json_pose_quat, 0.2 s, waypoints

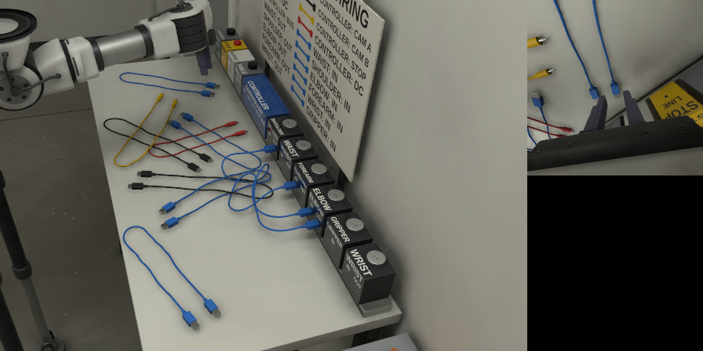R 718 397 863, 17 -10 -98, 51 86 0, 30. Base. Camera 364 -1055 1696, 28 72 -64, 95 -31 6
{"arm": {"position": [0.718, 0.397, 0.863], "rotation": [0.097, 0.265, 0.959, -0.025], "gripper": 0.030}, "base": [0.000, 0.000, 0.000]}

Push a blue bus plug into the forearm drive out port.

{"arm": {"position": [0.718, 0.397, 0.853]}}
